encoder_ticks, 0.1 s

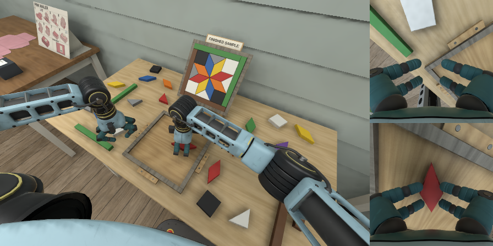R joints 58 -10 -75 66 -127 94 63, 424 120 14, 0 0 -100, -99 -14 0, 25, tips 19 -21 109, 19 21 109, -19 21 109, -19 -21 109. L joints 51 88 -64 125 -99 79 -15, 362 353 72, 0 0 -100, 61 -79 0, 31, tips 19 23 109, 19 -24 109, -19 -24 109, -19 24 109. Torso joints 698. Base. Head 17 52. Camera 125 25 571, 59 18 -79, 29 -96 0
2710,1932,1189,2797,601,3114,2760,25,19,-21,109,19,21,109,-19,21,109,-19,-21,109,2624,3050,1316,3467,921,2950,1877,31,19,23,109,19,-24,109,-19,-24,109,-19,24,109,698,0,0,2048,2241,2639

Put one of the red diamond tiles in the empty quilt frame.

2720,1943,1198,2824,610,3135,2768,28,19,-22,108,19,23,109,-19,23,109,-19,-22,109,2609,3092,1314,3413,946,2914,2083,31,19,23,109,19,-23,110,-19,-23,110,-19,24,109,698,0,0,2048,2241,2640
